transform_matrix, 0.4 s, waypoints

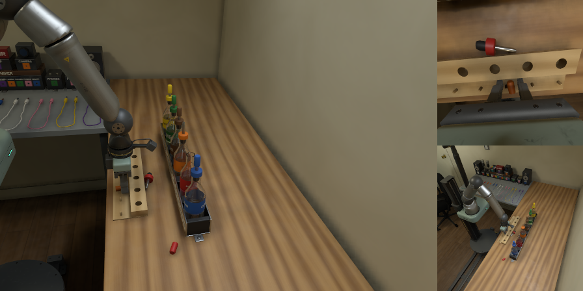R 486 -65 20, 0 0 -100, 0 -100 0, 31. Base. Camera 516 -839 655, 27 80 -53, 96 -27 9
matrix: 1.000 0.001 -0.003 0.486 0.001 -1.000 -0.002 -0.065 -0.003 0.002 -1.000 0.020; gripper: 0.031
base: 0.000 0.000 0.000

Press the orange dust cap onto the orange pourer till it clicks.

matrix: 1.000 0.000 -0.002 0.486 0.000 -1.000 -0.002 -0.065 -0.002 0.002 -1.000 0.017; gripper: 0.000
